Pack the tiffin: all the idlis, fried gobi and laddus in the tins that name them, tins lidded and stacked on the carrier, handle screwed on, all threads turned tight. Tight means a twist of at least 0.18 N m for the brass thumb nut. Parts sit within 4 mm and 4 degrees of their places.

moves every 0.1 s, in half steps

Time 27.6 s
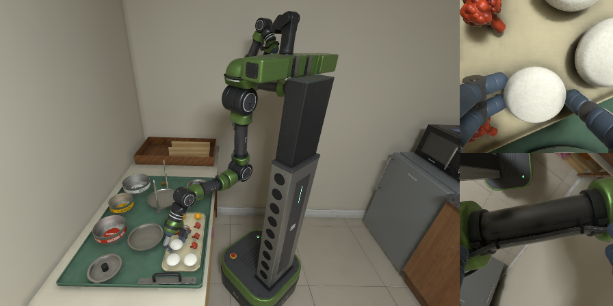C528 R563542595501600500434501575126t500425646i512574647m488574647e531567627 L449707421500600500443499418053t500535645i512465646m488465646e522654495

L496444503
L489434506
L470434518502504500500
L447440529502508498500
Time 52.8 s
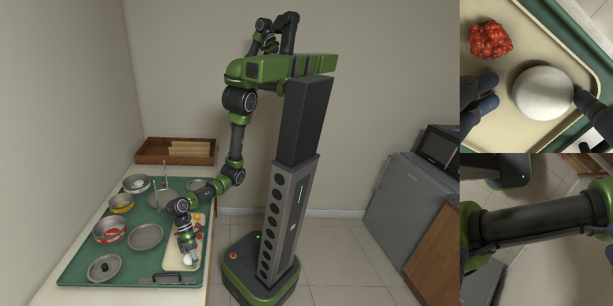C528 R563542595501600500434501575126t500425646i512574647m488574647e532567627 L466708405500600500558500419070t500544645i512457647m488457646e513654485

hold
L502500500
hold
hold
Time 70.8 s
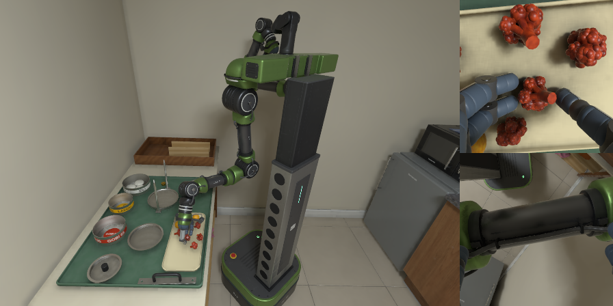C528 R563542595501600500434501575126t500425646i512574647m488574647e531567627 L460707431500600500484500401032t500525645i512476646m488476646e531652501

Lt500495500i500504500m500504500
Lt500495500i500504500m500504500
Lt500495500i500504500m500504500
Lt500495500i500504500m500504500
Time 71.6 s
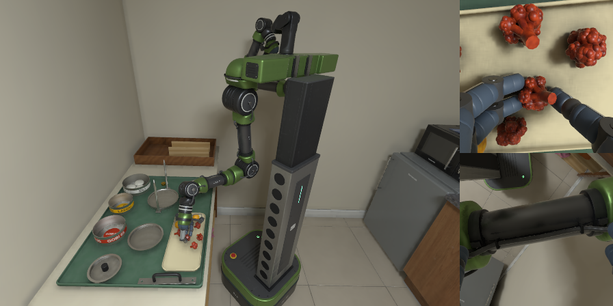C528 R563542595501600500434501575126t500425646i512574647m488574647e532567627 L459707431500600500484500401021t500518646i512481647m488480647e531652501

L502486498t500496499i500504499m500504499
L502468498
L496448499
L488436500t500496499
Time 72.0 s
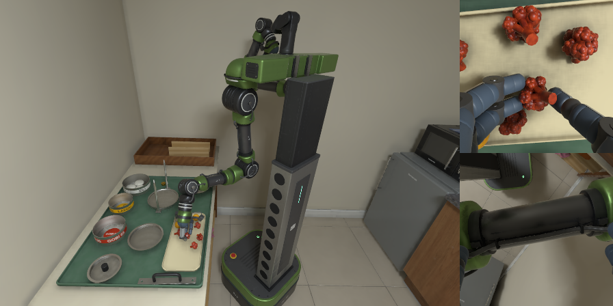C528 R563542595501600500434501575126t500425646i512574647m488574647e531567627 L459704431500600499484500401020t500518646i512481646m488481647e531652500

L464436503498506502500
L434446507496514503500
L401458511494524503500
L373470513493530505500
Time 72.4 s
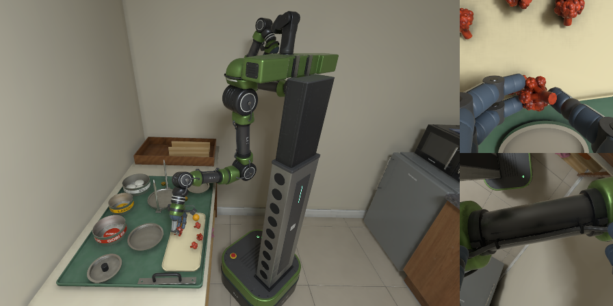C528 R563542595501600500434501575126t500425646i512574647m488574647e532567627 L449695432499600497476497403020t500518646i512481646m488481647e527653496

L355478515493534505500
L345482517493534505500
L343484517493534505500
L341484517493536507500
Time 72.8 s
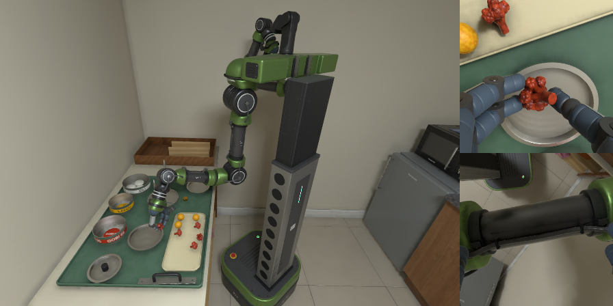C528 R563542595501600500434501575126t500425646i512574647m488574647e532567627 L426692434496600494460493409020t500518646i512481646m488481647e515654489

L343482517493536507500
L343482517493536507500
L343482517493536507500
L343482517493534507500
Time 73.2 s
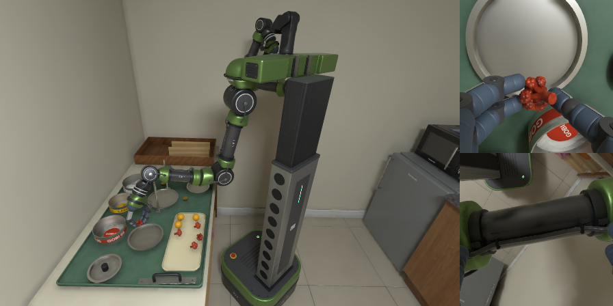C528 R563542595501600500434501575126t500425646i512574647m488574647e532567627 L402690437492599491444488418020t500518646i512481646m488481647e499652483

L343482517491534507500
L343482519491534507500
L347482516491534507500
L353482518493534507500
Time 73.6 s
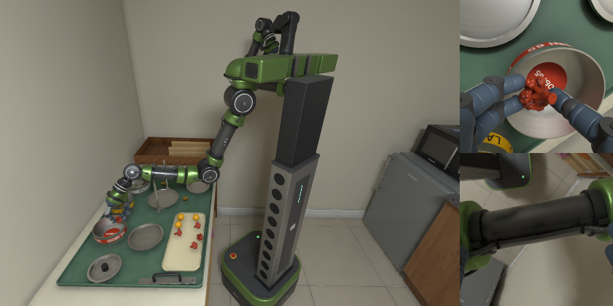C528 R562542595501600500434501575126t500425646i512574647m488574647e532567627 L378688439488599488431483430020t500518646i512481646m488481647e482647480

L373484513495530507500
L399486511495524505500
L434490507497516504500
hold
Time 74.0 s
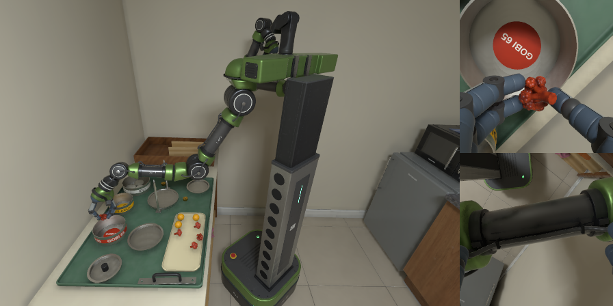C528 R562542595501600500434501575126t500425646i512574647m488574647e532567627 L362687441484598487423480440020t500518646i512481646m488481647e469640478

hold
L498496500
hold
hold
L502500500500500502500
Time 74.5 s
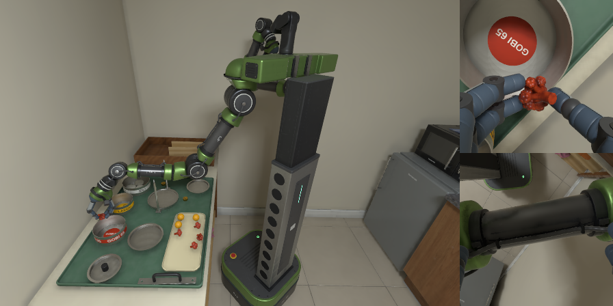C528 R563542595501600500434501575126t500425646i512574647m488574647e532567627 L361686441483598487422479440020t500518646i512481646m488481647e468640478

L504506499509502507500
L504516499518506514500
L506528497529508522500
L508538497536510527500
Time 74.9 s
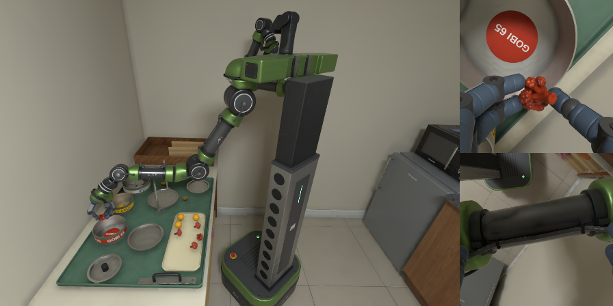C528 R562542595501600500434501575126t500425646i512574647m488574647e532567627 L361689441478597495422479441020t500518646i512481646m488481647e470641477

L508554497529508524500
L506566497
L504570499
L502562500
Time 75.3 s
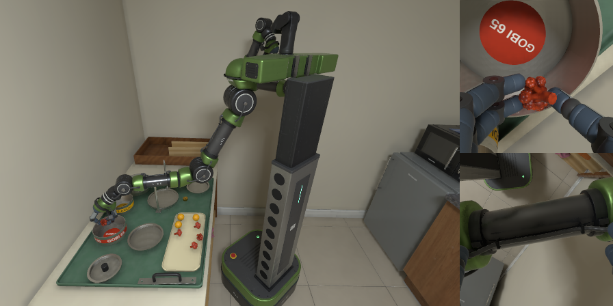C528 R563542595501600500434501575126t500425646i512574647m488574647e532567627 L361698441469595508422479441020t500518646i512481646m488481647e474642475

L502550500
L502538500
L504524499
L504512499
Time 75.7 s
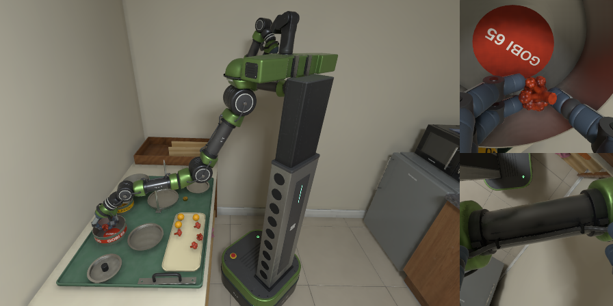C528 R562542595501600500434501575126t500425646i512574647m488574647e532567627 L361705441468594508422479441020t500518646i512481646m488481647e473642475

hold
hold
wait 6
L502496500t500498500i500501500m500502500
Lt500501500i500501500m500501500
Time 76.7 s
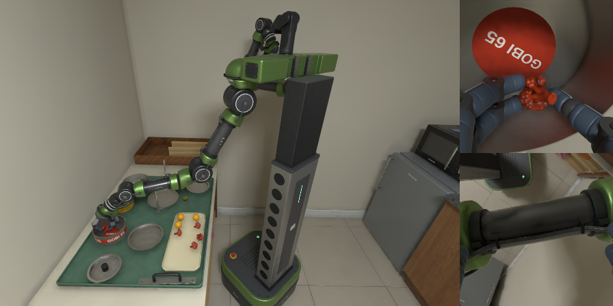C528 R563542595501600500434501575126t500425646i512574647m488574647e532567627 L361706441468594508422479441020t500518646i512481646m488481647e473642475

Lt500502500i500498500m500498500
L504492499t500503500i500497500m500497500
L504474501t500504500i500495500m500495500
L504452501t500504500
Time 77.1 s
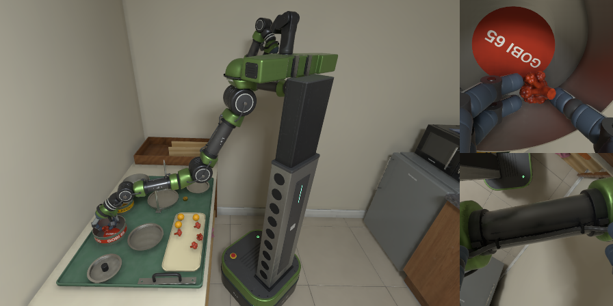C528 R562542595501600500434501575126t500425646i512574647m488574647e532567627 L361705441468594508422479441026t500521646i512479647m488479647e474642475

L508428501t500504500i500498500
L518410500
L548412498499498496500
L582424495501494490500
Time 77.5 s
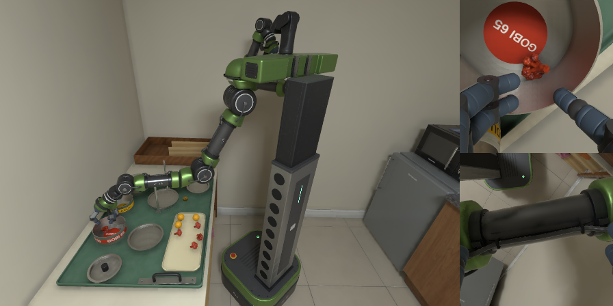C528 R562542595501600500434501575126t500425646i512574647m488574647e532567627 L363693441468595508422479441032t500525646i512476647m488476647e476644476

L614442495500492486500
L634456494498492484500
L647464497498492484500
L651472496498490484500
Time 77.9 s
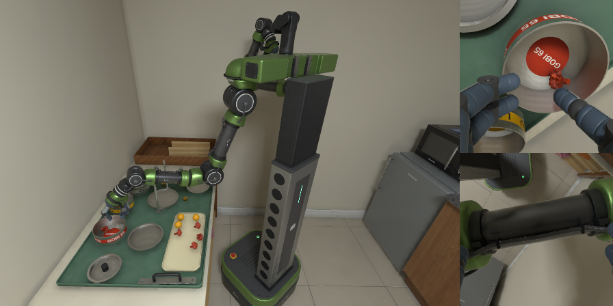C528 R563542595501600500434501575126t500425646i512574647m488574647e532567627 L381686440475597506424484438032t500525646i512476647m488476647e488649479

L653478496498490482500
L655484496498490482500
L655492496497490480500
L655500496500490482500
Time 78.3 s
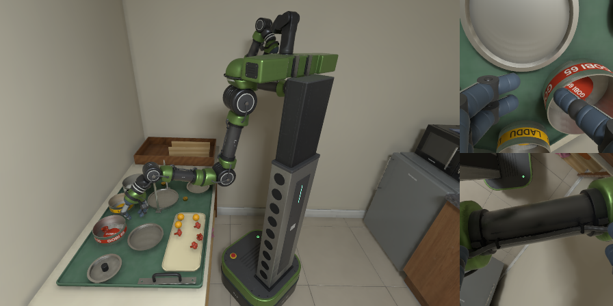C528 R563542595501600500434501575126t500425646i512574647m488574647e531567627 L403683440483598503426489434032t500525646i512476647m488476647e503653483

L655508496498490482500
L655516494498490482500
L655520496498490482500
L651524494498490482500
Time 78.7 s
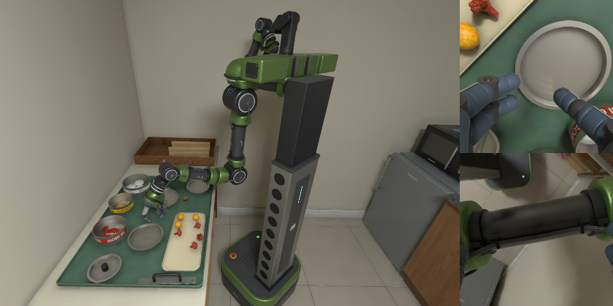C528 R563542595501600500434501575126t500425646i512574647m488574647e531567627 L424685439490599502428494430032t500525646i512476647m488476647e517654490

L643532495498490484500
L624542496498492486500
L591550498
L554550499
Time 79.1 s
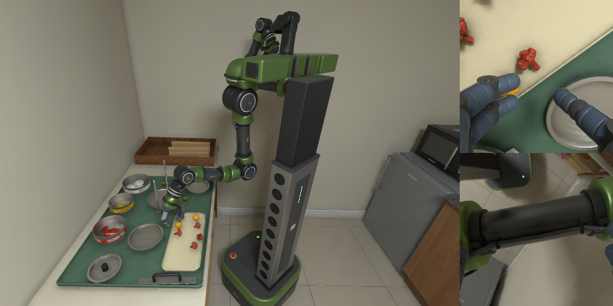C528 R563542595501600500434501575126t500425646i512574647m488574647e531567627 L446691438498600500432499427032t500525646i512476647m488476647e529653498

L526538499
L510522499500500498500
hold
hold
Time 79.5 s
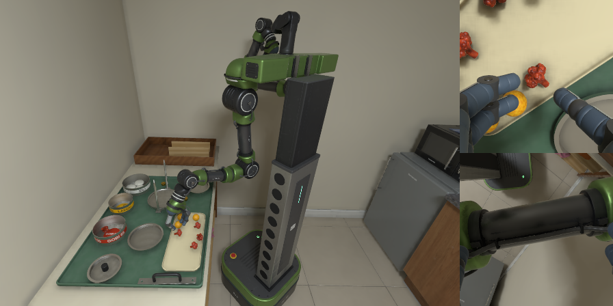C528 R563542595501600499434501575126t500425646i512574647m488574647e532567627 L449695438500600500432500427032t500525646i512476647m488476647e531652500

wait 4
L500500498
hold
hold
L502500500
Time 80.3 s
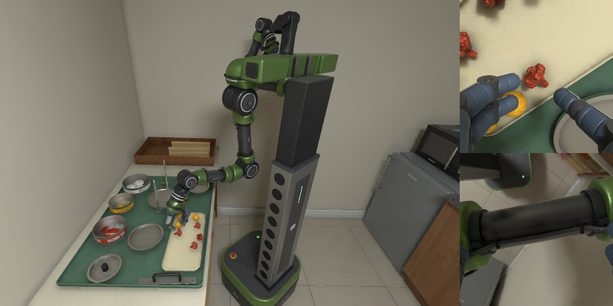C528 R563542595501600500434501575126t500425646i512574647m488574647e531567627 L449696438500600500432500427032t500525646i512476647m488476647e531652500

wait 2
L504516499t500507500i500492500m500493500
L504532497t500508500m500492500
L504550497500498500500
L502558498
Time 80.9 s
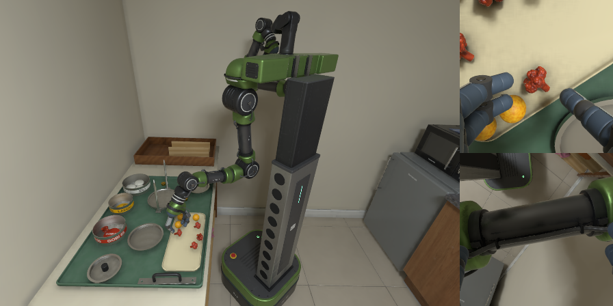C528 R563542595501600500434501575126t500425646i512574647m488574647e532567627 L449699438500600500432500427045t500532646i512470647m488469647e531652500

L502554500i500498500
L502546500500500500500
hold
hold
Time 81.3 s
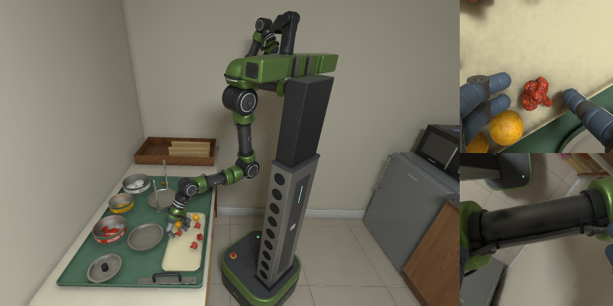C528 R563542595501600500434501575126t500425646i512574647m488574647e532567627 L449707438500600500432500426048t500533646i512468647m488468647e532652500

L502506500
hold
hold
hold
Lt500495500i500505500m500505500
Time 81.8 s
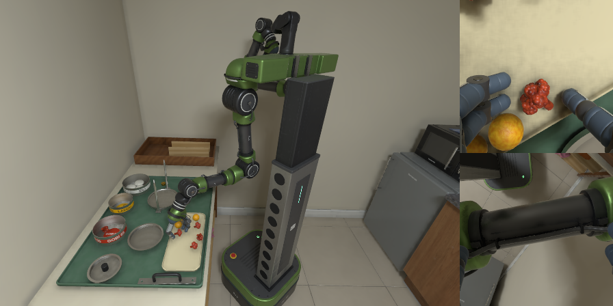C528 R563542595501600500434501575126t500425646i512574647m488574647e531567627 L449708438500600500432500426048t500533646i512468647m488468647e532652500

Lt500494500m500506500
Li500505500
Lt500494500i500506500m500506500
Lt500494500i500506500m500506500
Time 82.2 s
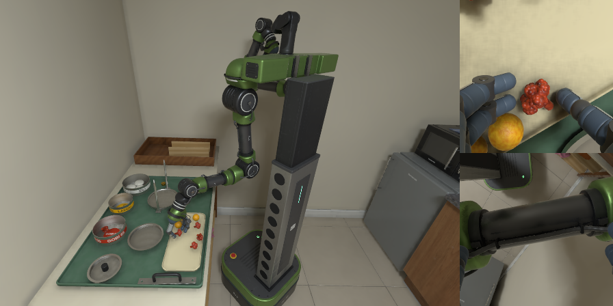C528 R563542595501600500434501575126t500425646i512574647m488574647e531567627 L449708438500600500432500426036t500527646i512473647m488474647e532652500

Lt500494500i500506500m500506500
Lt500494500i500506500m500506500
Lt500494500i500506500m500506500
Lt500494500i500506500m500506500
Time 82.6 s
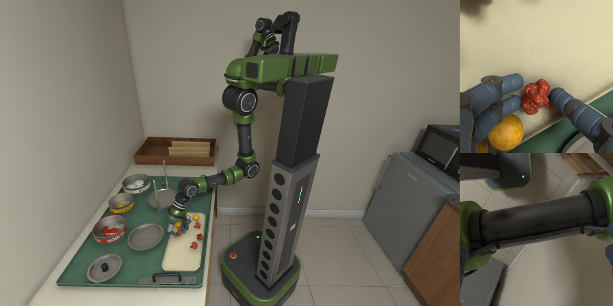C528 R563542595501600500434501575126t500425646i512574647m488574647e531567627 L449708438500600500432500426023t500520646i512480647m488480647e532652500

Lt500499499i500506500m500501499
Li500506500m500501499
Lt500495498i500501499m500505498
L502496498t500492498i500501499m500506499
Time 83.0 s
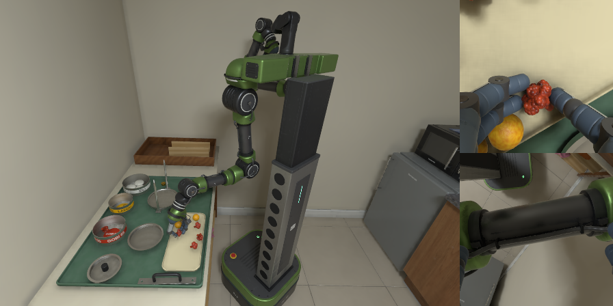C528 R563542595501600500434501575126t500425646i512574647m488574647e531567627 L449708438500600500432500426020t500520646i512485647m488481647e532652500

L502480498m500506499
L500460498t500494499i500502499
L496444499
L488436498t500496499
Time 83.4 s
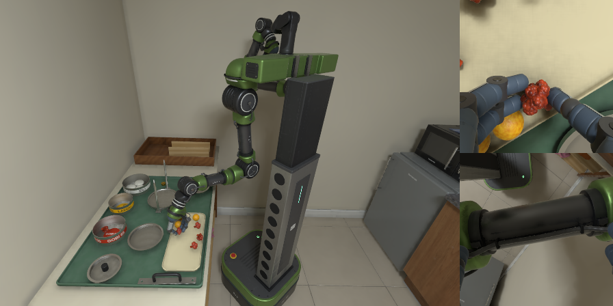C528 R563542595501600500434501575126t500425646i512574647m488574647e531567627 L449704438500600500432500426018t500518646i512484647m488480648e532652500

L463440495498500502500
L434446493496500503500
L402460491495498505500
L375470486493498507500
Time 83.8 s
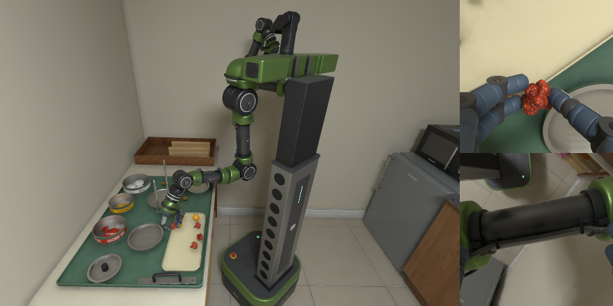C528 R563542595501600499434501575126t500425646i512574647m488574647e532567627 L443696437499600499432499426018t500518646i512484646m488481648e526653496

L359478486493498507500
L353480485493498509500
L351482486491498509500
L351480486491498509500
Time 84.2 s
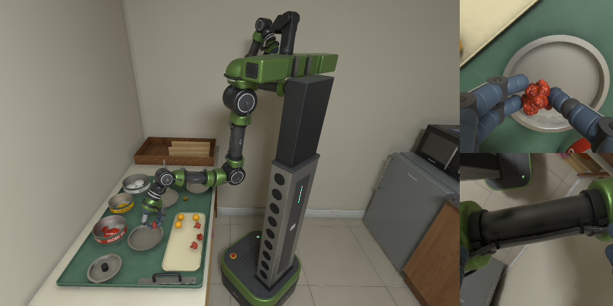C528 R562542595501600500434501575126t500425646i512574647m488574647e532567627 L419692435495600495434493426018t500518646i512484646m488481648e511654487

L351480486491498509500
L351480486491498509500
L351480486491498509500
L351480488491500509500
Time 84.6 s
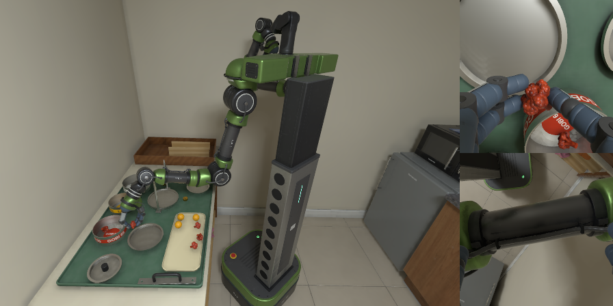C528 R563542595501600500434501575126t500425646i512574647m488574647e532567627 L396690433491599490435487425018t500518646i512484646m488481648e493650481

L357480487491500507500
L367482487491500507500
L392484490493498507500
L418486493
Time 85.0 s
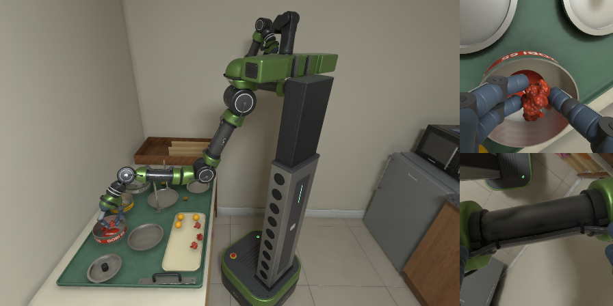C528 R562542595501600500434501575126t500425646i512574647m488574647e532567627 L375688431488598486436482426018t500518646i512484646m488481648e476644477

L451490494
hold
hold
hold
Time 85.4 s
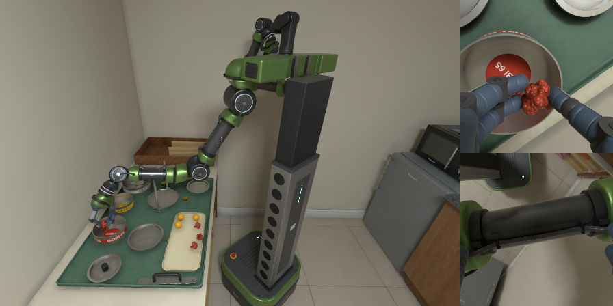C528 R563542595501600500434501575126t500425646i512574647m488574647e532567627 L369687430487598485436480426018t500518646i512484646m488481648e470641476

hold
hold
L504508499508504511500
L506520499517506522500
L508536499525508533500
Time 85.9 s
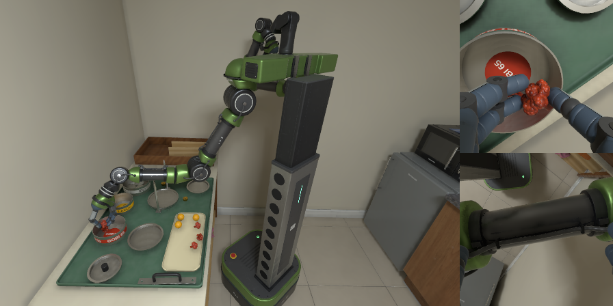C528 R562542595501600500434501575126t500425646i512574647m488574647e532567627 L369688430483598488436480426018t500518646i512484646m488481648e472642476

L508548497527510537500
L506558499522508529500
L506564499
L504560499
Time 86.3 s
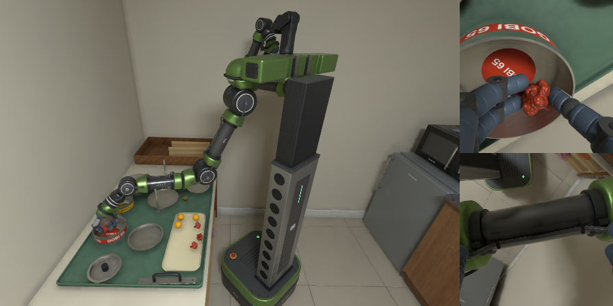C528 R563542595501600500434501575126t500425646i512574647m488574647e532567627 L369696430468595500436479426018t500518646i512484646m488481648e479645474

L504552499
L502534500
hold
hold
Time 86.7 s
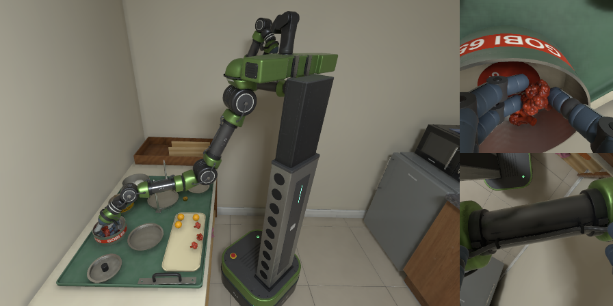C528 R562542595501600499434501575126t500425646i512574647m488574647e532567627 L369703430467594501436479426018t500518646i512484646m488481648e479645474

hold
hold
hold
Lt500497499m500505499
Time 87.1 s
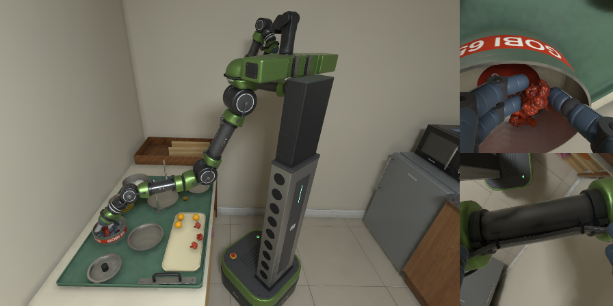C528 R563542595501600500434501575126t500425646i512574647m488574647e532567627 L369703430467594501436479426018t500518646i512484646m488481648e479645474

Lt500499500i500501500m500502500
L502496500t500501500i500499500m500499500
L502492500t500502500i500497500m500498500
L504476499t500503500i500496500m500496500
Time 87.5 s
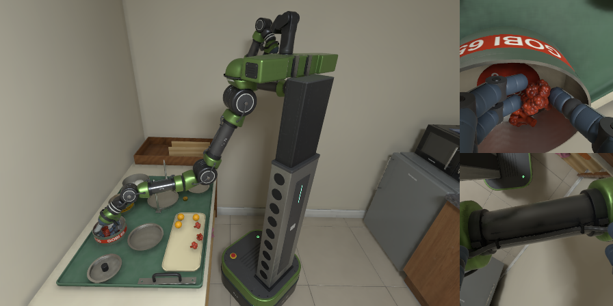C528 R563542595501600500434501575126t500425646i512574647m488574647e532567627 L369703430467594501436479426022t500520646i512483647m488479648e479645474

L506454499t500504500i500495500m500496500
L516432500500496500500t500505499i500495500m500497499
L530418498502490498500i500496500
L564422496503474496500m500500499
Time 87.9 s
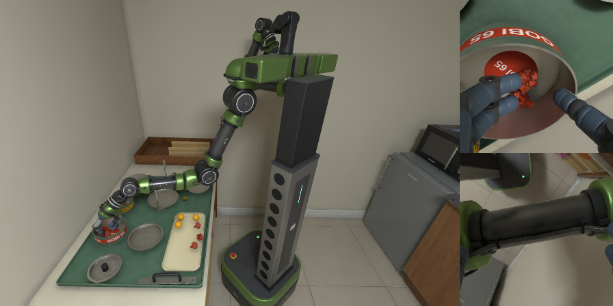C528 R562542595501600500434501575126t500425646i512574647m488574647e532567627 L371694430467594501438479424031t500525645i512478647m488476647e480645475

L598436491505456491500
L628454489505442489500
L642464487504436487500
L648470488504432487500
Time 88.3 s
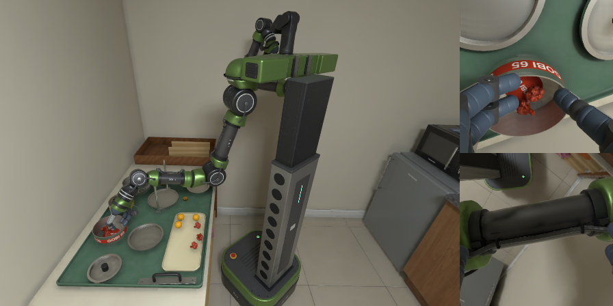C528 R563542595501600500434501575126t500425646i512574647m488574647e532567627 L389686428473596495460484410032t500525645i512477647m488476647e489649478

L649474486506432487500
L651478486506432487500t500499500
L651482486506432487500
L653488486506432487500
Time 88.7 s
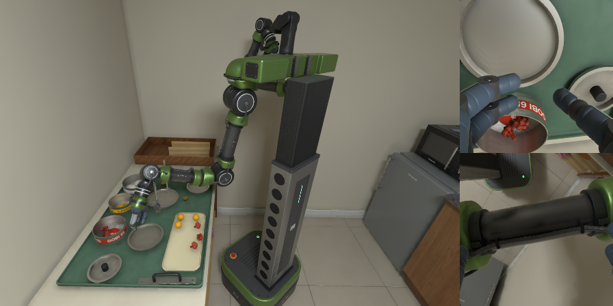C528 R563542595501600500434501575126t500425646i512574647m488574647e531567627 L411683426481598490493488401031t500524645i512477647m488476647e499652482

L653496486506430487500
L653504486506430485500
L653510486506430485500
L651514486506432485500
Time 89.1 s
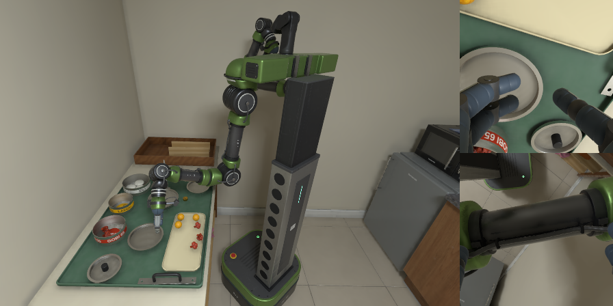C528 R563542595501600500434501575126t500425646i512574647m488574647e531567627 L434684424491599488527491404031t500524645i512477647m488476647e507653485

L651518486506432485500
L651520486506432485500
L649522484506434487500
L639530485504440487500
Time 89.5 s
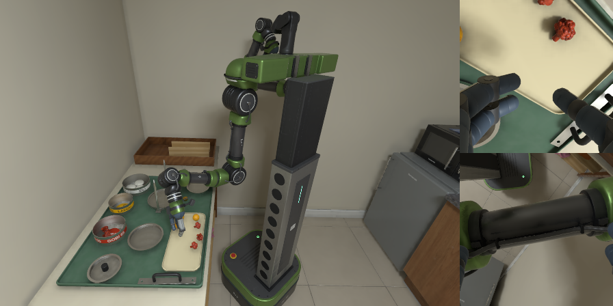C528 R563542595501600500434501575126t500425646i512574647m488574647e531567627 L456687422502600490558491419031t500524645i512477647m488476647e514654488

L625542487505448489500
L590548492503464492500
L554550495
L524536497
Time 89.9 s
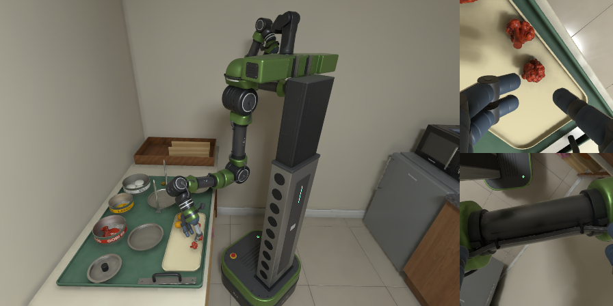C528 R563542595501600500434501575126t500425646i512574647m488574647e532567627 L470694420507599493572490431031t500524645i512477647m488476647e518654491

L510522499
hold
hold
hold
hold
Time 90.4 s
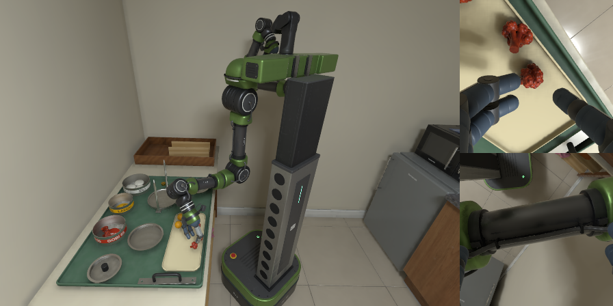C528 R563542595501600500434501575126t500425646i512574647m488574647e532567627 L470696420508599493572489431031t500524645i512477647m488476647e519654491

L504516497t500509500i500491500m500492500
L503532496
L503550494
L503556496
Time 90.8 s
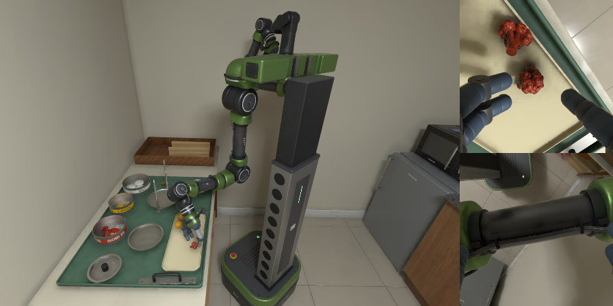C528 R563542595501600500434501575126t500425646i512574647m488574647e532567627 L470699420508599493572489431046t500532645i512469647m488469647e519654491

L504554497
L504544499
L502530500
hold
